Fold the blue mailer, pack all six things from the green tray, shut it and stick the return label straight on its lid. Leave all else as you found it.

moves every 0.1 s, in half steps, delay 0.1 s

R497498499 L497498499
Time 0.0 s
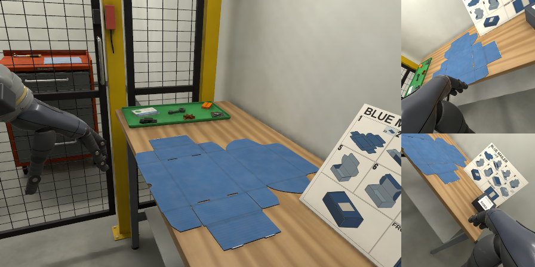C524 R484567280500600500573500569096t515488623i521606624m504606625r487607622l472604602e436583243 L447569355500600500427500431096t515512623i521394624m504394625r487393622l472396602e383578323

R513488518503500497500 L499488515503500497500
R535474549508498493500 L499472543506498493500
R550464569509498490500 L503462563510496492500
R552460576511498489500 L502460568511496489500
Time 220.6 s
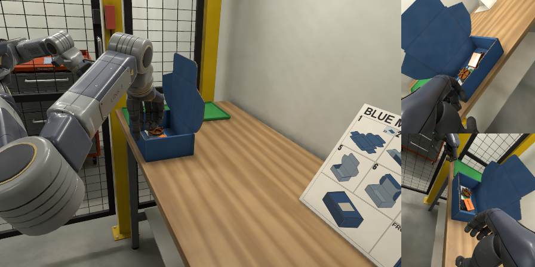C524 R465575419500600500505500600046t514517624i521578625m504577625r487577622l473580609e451553323 L414588494500600500400500496019t517477607i517430608m506457574r490460566l479461559e325551539

Le535592491
Le538588488
Le542584482
Le545580477
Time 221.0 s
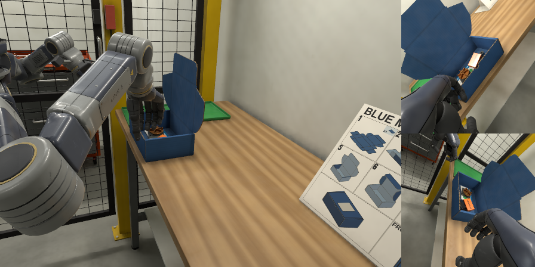C524 R465575419500600500505500600046t514517624i521578625m504577625r487577622l473580609e451553323 L414588494501600499400501496019t517477607i517430608m506457574r490460566l479461559e331569537

Le547574472
Le547568467
Le548564463
Le549558460
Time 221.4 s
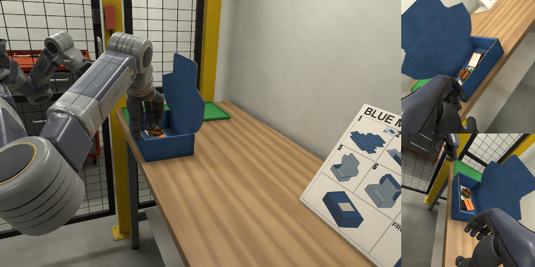C524 R465575419500600500505500600046t514517624i521578625m504577625r487577622l473580609e451553323 L414588493501600499400501496019t517477607i517430608m506457574r490460566l479461559e341586531

Le543548462
hold
hold
hold
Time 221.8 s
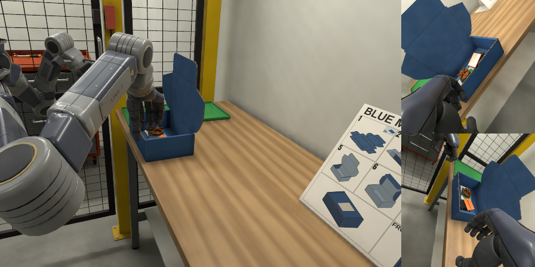C524 R465575419500600500505500600046t514517624i521578625m504577625r487577622l473580609e451553323 L414588493500600499400500496019t517477607i517430608m506457574r490460566l479461559e349596523

Li499499501
Lt500503506i499494508m499500508
Lt501514515i501481516m498490530
Lt499527517i503472515m499462547
Lt499529510i506476508m500440540
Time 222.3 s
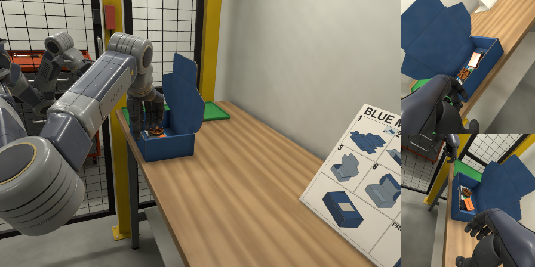C524 R465575419500600500505500600046t514517624i521578625m504577625r487577622l473580609e451553323 L414588493500600500400500496035t518485618i517416621m505454594r490460566l479461559e349596524

Lt499521502i505487502m502454522
Lt498509499i504495500m502473503
Lt498504499i502497499m501489499
hold
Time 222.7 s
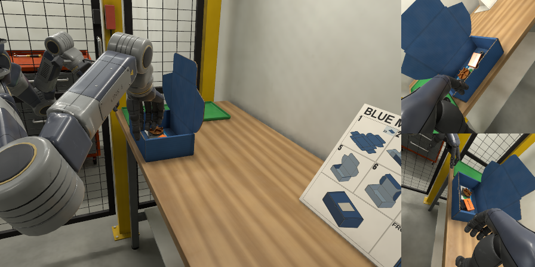C524 R465575419500600500505500600046t514517624i521578625m504577625r487577622l473580609e451553323 L414588493500600500400500496096t516511623i523397625m506400626r490460566l479461559e349596524

Lm500496500
hold
Rt500495501i500506501m500503500r500497499l500499500
Rt500485501i501513502m501512501r501481490l502488499
Rt501477500i502523500m502522501r502467471l505469487
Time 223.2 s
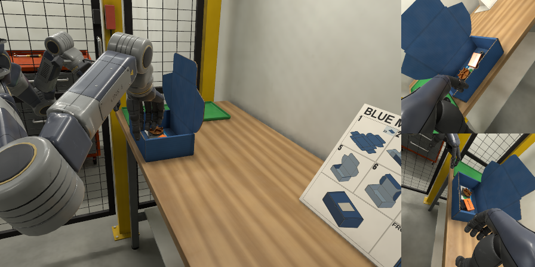C524 R465575419500600500505500600047t514516624i521579626m504578625r487577622l473580609e451553323 L414588493500600500400500496096t515512623i523395624m506394625r490460566l479461559e349596524

Rt501477498i502522498m502525500r502468454l506461466
Rr501483455l504473455
Rt500493498r501495477
Rm500503499l500500483
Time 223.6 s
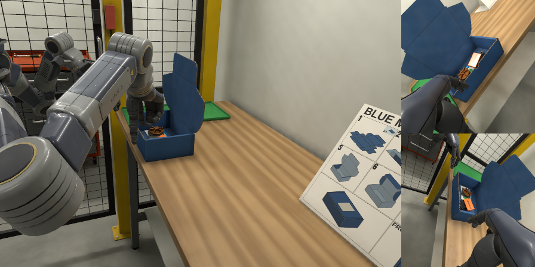C524 R465575419500600500505500600096t515490624i523604625m506604626r490540577l479539577e451553323 L414588493500600500400500496096t515512623i523395624m506394625r490460566l479461559e349596524

Rr501500498
R499500503503504501500t500502501i500498501m500498500r500500498 L507490506497498497500i500504501
R502504512511516507500t500502501l500500499 L526470522486496490500t500493502i500507502m500504501r500500499e492478518
R506508517519528510500t500505502i500497501m500499500r500501498 L541452536477496485500t500499500i500505501m500502500r501500500e487466526
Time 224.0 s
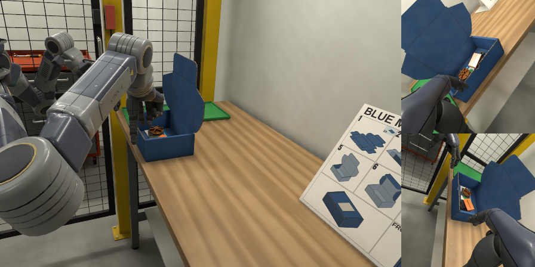C524 R465575419499600501507499600096t515488623i523605625m506606625r490540568l478539561e451553323 L415587494501600499400501496096t515512623i523395624m506394625r490460566l479461559e349596524

R505508519521532511500t500509502m500498500r500501498l501500499 L546444542475494484500t500496501i500505500m500505500r500500501e496474519
R505508519521530509500t500501500m500499499 L548446542476494481500t500495500i500504500m500510500r500500501e511486507
R505508519519530510500t500502500i500496500m500496500 L548446542476492481500t500493501i500504500m500511500
R506508521519532512500t500502500m500495500 L548446542474492482500t500488500i501510500m500512500
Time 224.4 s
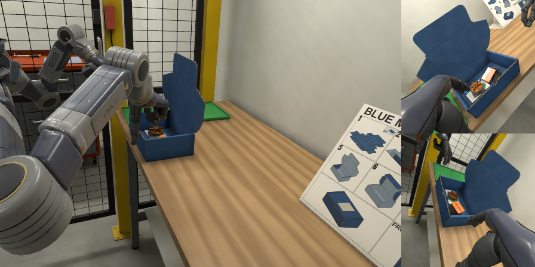C524 R466577424493598516528486595093t515495625i523602625m506603625r490540566l479539560e447559321 L426576502513597481401511491090t515507624i523403625m506400625r490460566l479461559e349590528

R506508521521532511500t500503500i500497500m500494500 L548448542474494482500t500495501i500501500m500500499
R505510519521530509500i500496500m500495500 L547448540477494483500t500492501i500504501m500503500r500500498l500500499
R505510518521530509500m500495500 L547448540477492483500t500497500i500504500m500505500r500500499l501500500
R505508519521530511500t500504500i500496500m500495500e489522498 L547448540476492481500t500493499i500510499m500512500
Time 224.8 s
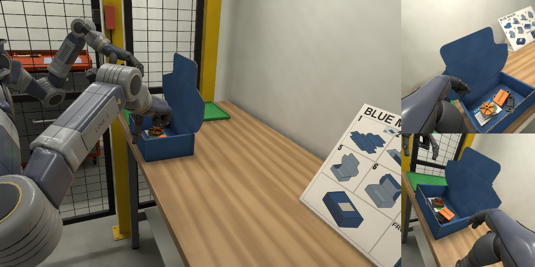C524 R468579430491594533551477583086t515497625i523597626m506597625r490540566l479539559e444565319 L437564510526590464404521483075t515498625i524407626m506407625r490460566l479461559e354587529

R503508520521530511500t500494499i501497500m500495500e491526504 L547448540476494481500t500494499i500508499m500512500r500500501l500500501
R503510520519532512500i501497500m500495500 L547448540474494482500t500492499i500511500m500512500
R503510520519532512500i500497500m500496500 L549448539475492484500t500490500i500511500m500505500
R503510520521530509500i500497500m500495500 L549450539477492483500t500489500i500512500m500509500
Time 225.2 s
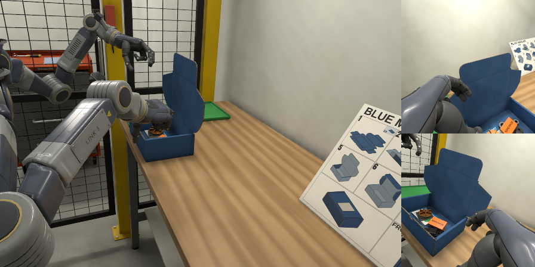C524 R469581435492587549571470564083t515494625i524592626m506591625r490540566l479539559e442572320 L449552519539577450408529473054t515489624i524419625m506422625r490460566l479461560e360584530

R503510520521530509500i500497500 L551452538476492481500t500490500i500505500m500505500e528482500
R503510520519532512500i500497500m500495500 L558460534479494484500t500491500i500505500m500505500
R503510520519532512500i500497500 L572476526488496492500t500497500i500504500m500505500
R504510522519532510500i500496500m500495500 L576496510t500497500m500504500
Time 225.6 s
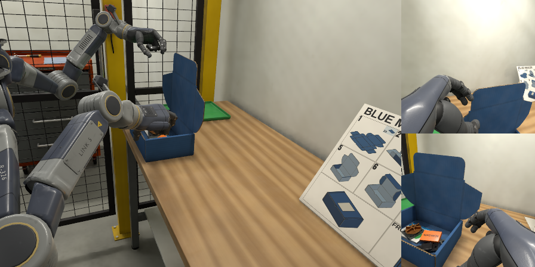C524 R471583440498578563586469541081t515492624i524589626m506586625r490540566l479539559e440585326 L461541527550562439413534464033t515477624i524429625m506429625r490460566l478461560e367579530

R504510522519532510500 L562508483t500495499i500503499m500503499r500500499l501500499
R503510520521530509500i500491500m500495500 L542516463t500499500i500501500m500501500r499500500l501500500
R503510520521530509500i500496500e475560559 L527520453t500496499i500502499m500503499r500500499
R501510521519532512500i500496500m500495500e477554562 L518516457t500500501i500500501m500501500r500500501
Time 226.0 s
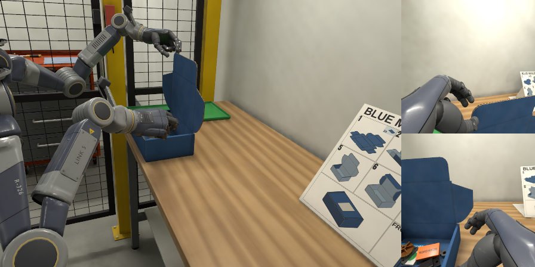C524 R472585445508568573595473515076t515492624i524584626m506581625r490540566l479539559e435601338 L475543525550561438414534462024t515473624i523434625m506433625r490460566l479461559e375577527

R502510523519532512500i500495500e474550567 L509510473t500496500i500504500m500504500
R502512523519532510500t500507502i500496500r500500499e472546566 Lm500504501
R502512523519532510500t500502500i500498500m501499500r500499500 L499500496t500495500i500505500
R503516518518528508500t500509500i500495500m501496500r500500501 Lt500496500i500504500m500505500
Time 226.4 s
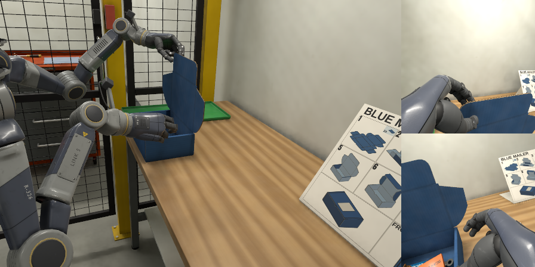C524 R474587451521557579597481488069t515493625i524577626m506576625r490540566l479539559e429612352 L478545519551561439414534462019t515470624i524437625m506437625r490460567l479461560e377579525

R502526512513520506500t500508499m500496500r500500501 Lt500496500i500504500m500505500r500500499
R502536506508510503500t500509499 L497498499t500496500i500505500m500505500
R501544502503504501500t500510500e458510490 Lt500496500i500505500m500504500
R499542498t499512500r500500499e468504482 L497498497502500493500t500496500i500505500m500505500
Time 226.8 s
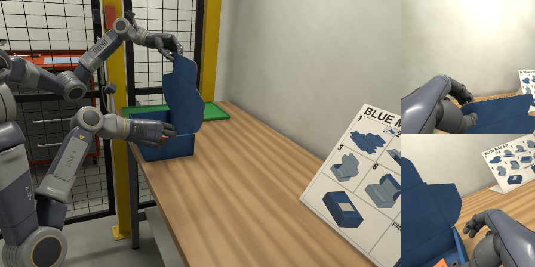C524 R475592454530551581595488472054t516503624i524572626m506572625r490540567l479539559e421618359 L478545519551561439414534462009t515466624i524441625m506442626r490460566l479461560e377579525

R497524499t500513500 L494500496506502481500t500496500i500505500m500505500
Rt496512500 L492502497508504469500t500497499i500502499m500501499
Rt495505499i500498499m500498499 L494504496509504467500t501487495i498507497m499505497r500500498l500500498
Rt495512498i499494498m500494498r500501498l500501498 L496504495509504467500t502477490i497512494m499508494r500500497
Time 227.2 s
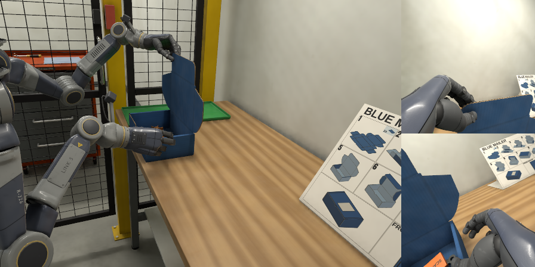C524 R474597454530550581595489471044t521513625i524572626m506572625r490540566l479539559e416619357 L477545519558555440419546465003t516464625i524444626m506448625r490460566l479461560e375585523

Rt496522496i499489497m500490497r500500497l500500497 L494502496510504464500t502474488i496516493m499510494l501500497
Rt497529494i499488497m500488496r500500497 L492502497510504464500r500500497
Rt496523495i499492499m500493498r500500497l501500498 L488502496508504465500t500476489i497518492r500500497l501499497e492536473
Rt492493502i501510503m500510503r500500502l500500502 L485504495508506465500m500506497
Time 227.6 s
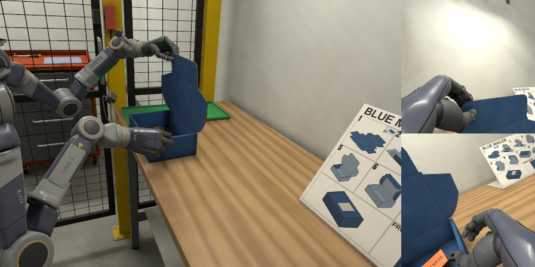C524 R474598455530551581595489471020t522528623i523562623m506562622r490540563l479539557e416619357 L476546518569543442432568471000t518460623i523442626m505451622r490460563l479461557e374595516

Rt491485503i501513503r500500502l500500502 L481504496508506465500i497520492m500505498r500500497l500500498
Rt490483503 L479506495508508465500t496476489m500503499l500500498
Rt492489501m500503501r500500502l500500502 L478510493510510464500m500502499r500499497l500500498
Rt492492500 L476514494510510464500
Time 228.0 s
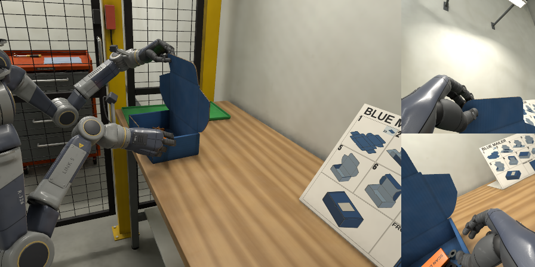C524 R475598454531551581595488471034t517523624i524571625m506572625r490540565l479539558e416619357 L474546517575529441451584478000t520460623i525441627m505454622r490460560l479460554e373602509

L474522493510510464500t494478490i495522491l500499498
L474530495511510466500
Rt492496499 L477538496511512468500t493480491i496524490r499499499
Rt492497499 L480548499510514469500t491484492i498525489m500505497l500499499
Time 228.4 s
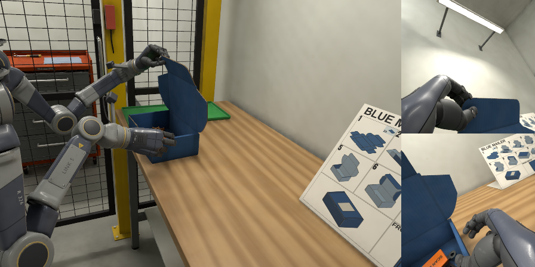C524 R475598454531550581595489471038t516519625i524572625m506572625r490540566l479539560e416619357 L469549514576514437473595489000t521456622i522440627m505451623r490459558l479459552e374606503

Rt492498499 L488560502510514469500i497523490m500507496
L498568507511514468500t489484492m499509495r500499499
Rt491499500 L511576513514514469500i497519492m499513494
Rt491499500 L518566513512510474500i497515493m499516492r500498499
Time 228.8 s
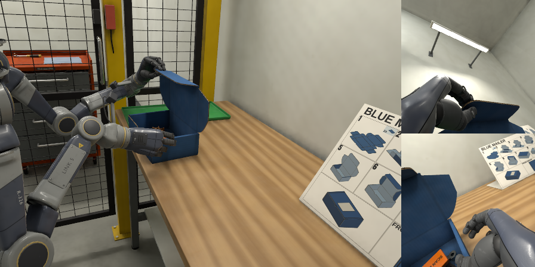C524 R475598454531550581595489471038t516519624i524572625m506572625r490540566l479539560e416619357 L466559513572501431496600498000t518457623i524445625m506445625r490458557l478458551e377605501

Rt491500500 L509538507506506487500t499480491i497509496m499519490
Rt492500499 Lt505480491i497504498m498521488
R500504500t492501499 Lt510480491i498502499m501524486
hold
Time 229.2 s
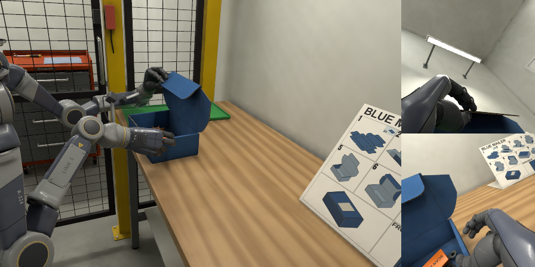C524 R474598454531550581595489471037t515519625i524572625m506572625r490540566l479539560e416619357 L468567515569495428510599503000t506458622i523453623m507442627r490457556l478458551e383599504

Rt492501499 Lt510481492i499504498
hold
Rt492501498 L496502501499498509500t507488496i499502499m499514493
Rt492501498 L490490502493494522500t501498499i499500500m500503499
L482480503486490531500t500501500i500499500m500499500e451544482
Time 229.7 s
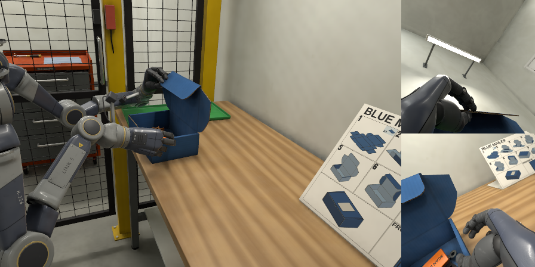C524 R474598454531550581595489471036t515521625i524572625m506572625r490540566l479539560e416619357 L468567515570497428508600503000t507458622i523452623m507442627r490457556l478458551e382600503

Rt491501499 L475472503483488534500t499502500i500498500m499497500
R501488497499498498500 L473470508483488534500t500500499i500501500m499500500
R508454493497496499500e538492511 L476472516485488534500t500501500i500500499m500499500
R524426484496490495500t495499500i500501500m500502500e577474501 L478476527485488534500t501507500i500495499m500494499r500501501l500501501
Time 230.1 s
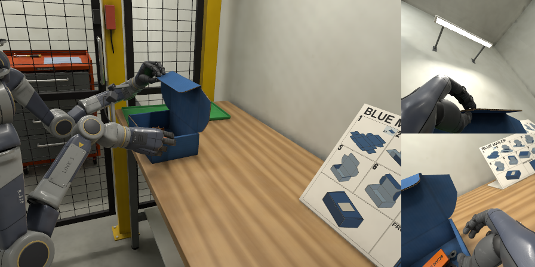C524 R475597454530551581595489471035t512522624i524572625m506572625r490540566l479539560e417619358 L464562516575506434485598492001t507460622i523448624m507440627r490457556l478458551e372609500

R546422470491480493500t501500501 L478480538487488533500t504516502i500487500m500487499r500500503
R564432461488472492500t506498501i500502500m500502500 L479484546489488532500t505508502m500497499r500502505l501502505
R572438464488468492500t507498501i500502500 L480486548489486534500t505512501i501485502m500493499r500501503l501501504
R572444477488468492500t506497500i500503500m500502500 L482490543489486534500t504506500i501492501m500498499r500503504l500500504
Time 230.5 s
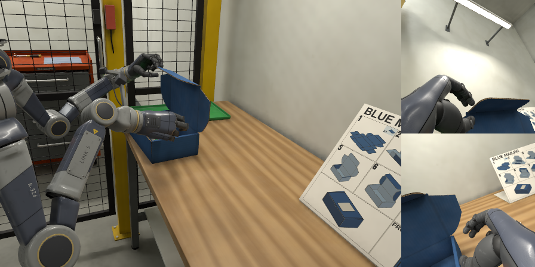C524 R484582449522555581598484485038t509520624i524573625m506574625r490540566l479539560e434610352 L460558525578519440462590480022t510471624i523437624m507431626r490457559l478460552e366610503

R577448499486470492500t503498500i500502500e577404456 L486496535489486532500t503508500i501492501m499494499r500502504l500500504
R582452518486470492500t501498500i500502500m500503500e578402479 L491502527488484530500i500497501l500501504
R583456533489468493500e572408503 L494508519486482531500t501504500i500497500m500497500l501501503
R570462531492474495500t500499500i500501500e557426515 L496512512486482531500i500498500m500498500r500500502
